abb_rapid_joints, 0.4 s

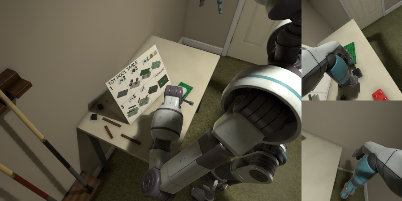R joints 16 73 13 109 68 -72 15, 604 -573 1112, 0 0 -100, 100 0 0, 119, tips 21 -14 152, 30 130 154, 6 130 155. L joints 35 37 -56 123 41 -62 -7, 426 -25 797, 2 0 -100, -34 94 -1, 47, tips 22 -24 153, 30 -92 155, 6 -92 154. Torso joints 530. Camera 47 690 1866, 39 -46 -80, -77 -64 0
T_ROB_R: MoveAbsJ [15.7,72.7,12.7,109.0,67.8,-71.9,15.2], vmax, fine, tool0;
T_ROB_R: g_MoveTo 119.0;
T_ROB_R: Set_thumb [21.3,-13.5,151.9];
T_ROB_R: Set_index [29.9,129.6,153.6];
T_ROB_R: Set_middle [5.7,130.3,154.5];
T_ROB_L: MoveAbsJ [34.7,37.0,-55.9,122.8,40.8,-62.4,-7.4], vmax, fine, tool0;
T_ROB_L: g_MoveTo 47.4;
T_ROB_L: Set_thumb [21.5,-24.0,153.2];
T_ROB_L: Set_index [29.7,-92.0,154.7];
T_ROB_L: Set_middle [5.9,-91.6,154.3];
Set_torso [530.1];

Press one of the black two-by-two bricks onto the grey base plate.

T_ROB_R: MoveAbsJ [15.7,72.7,12.8,109.0,67.8,-71.9,15.2], vmax, fine, tool0;
T_ROB_R: Set_thumb [21.3,-13.4,152.0];
T_ROB_R: Set_index [30.0,129.5,153.6];
T_ROB_L: MoveAbsJ [34.2,37.6,-56.0,122.5,41.4,-61.3,-8.3], vmax, fine, tool0;
T_ROB_L: g_MoveTo 47.7;
T_ROB_L: Set_thumb [21.6,-23.7,153.2];
T_ROB_L: Set_index [29.7,-91.6,153.9];
T_ROB_L: Set_middle [6.0,-91.2,154.4];
